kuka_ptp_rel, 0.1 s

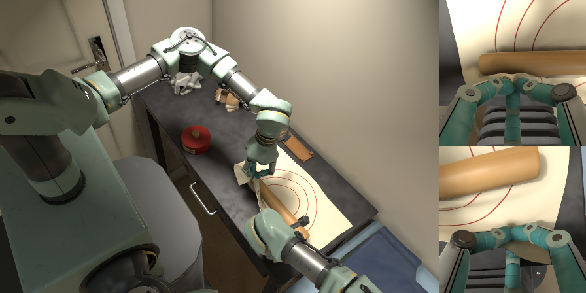R joints 86 42 -116 136 -160 87 30, 398 -159 863, 33 8 -94, -59 -76 -27, 0, tips 0 -8 143, 7 2 142, -6 4 143. L joints 91 16 -104 92 -109 93 -13, 466 33 911, -14 0 -99, 50 -86 -7, 0, tips 0 12 145, 6 -3 144, -5 -3 144. Torso joints 390. Base. Camera 82 -342 1732, 34 50 -80, 84 -55 2

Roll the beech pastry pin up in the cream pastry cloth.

R: PTP_REL {A1 0.27, A2 0.35, A3 0.17, A4 -0.29, A5 1.34, A6 -0.85, A7 -0.92}
R: GRIP(5.9)
